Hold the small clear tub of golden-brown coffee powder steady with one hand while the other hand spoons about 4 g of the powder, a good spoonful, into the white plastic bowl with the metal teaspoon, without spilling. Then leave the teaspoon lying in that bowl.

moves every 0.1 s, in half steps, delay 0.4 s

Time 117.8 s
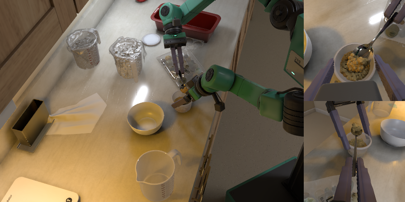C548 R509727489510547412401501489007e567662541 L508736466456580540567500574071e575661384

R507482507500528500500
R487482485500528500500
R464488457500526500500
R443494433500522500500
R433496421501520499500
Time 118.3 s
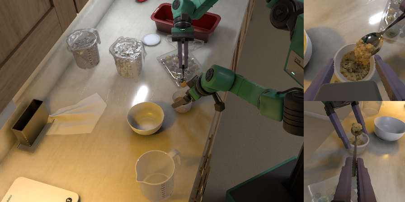C548 R512724494493548412400501508007e574652542 L508736466456580540567500574071e575661384

R431494419503520500500
R435494421507520499500
R442496426513520497500
R458498444519516494500
R480498472523508493500
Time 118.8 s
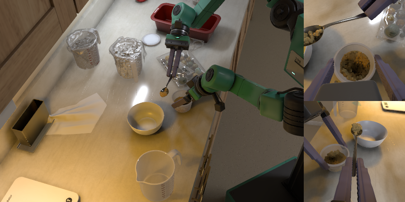C548 R498722479475549416404502529007e575652543 L508736466456580540567500574071e575661384

R495500491528504483500
R502504496534506472500
R507504496531514462500e456464462
R510498491514528453500e463462461
R512492487502538448500e466462458
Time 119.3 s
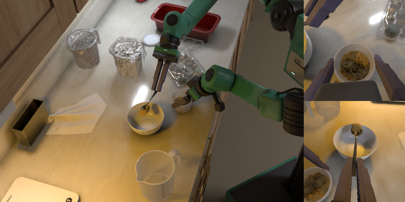C548 R487722465469563429409501541007e566656540 L508736466456580540567500574071e575661384

R515490484498540446500
R516490485493540447500
R515490484488542450500
R512492487482544455500
R511492488476546460500
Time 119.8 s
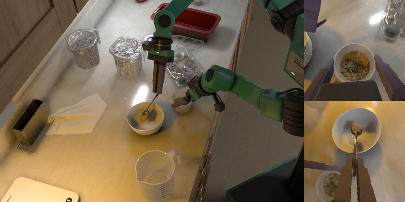C548 R488723463485583446423525559007e556646530 L508736466456580540567500574071e575661384

R511492488471548461500
R511492488471548461500
R511492488473548463500
R509492486473548463500
R508492488471546461500
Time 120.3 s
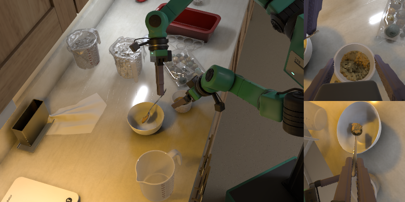C548 R491721459500577437471561574007e552644526 L508736466456580540567500574071e575661384

R506492489471546461500e523520523
R506492489475544466500e522512518
R506494492480534475500e518508514
R506496495488522484500e509508508
R504498499e503506503
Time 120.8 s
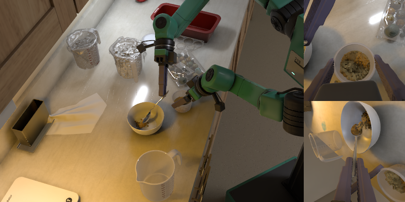C548 R493719456490557418535579551007e557652534 L508736466456580540567500574071e575661384

R503498500499502499500
hold
hold
hold
hold
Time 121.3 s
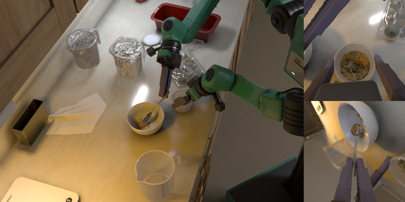C548 R493719454480549415558576530007e561654537 L508735466456580540567500574071e575661384

R504494499
hold
hold
R506498500
hold
R504496499501498501500
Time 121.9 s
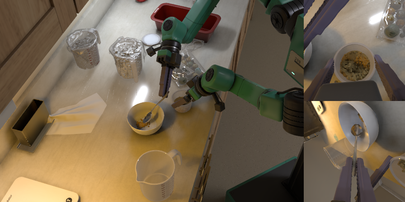C548 R493718454481549415558576530007e561654537 L508736466456580540567500574071e575661384

R504488502507490507500
R505476506513480515500
R506460510523466525500
R508448512529454533500e489444470
R510446515530448534500e491442465
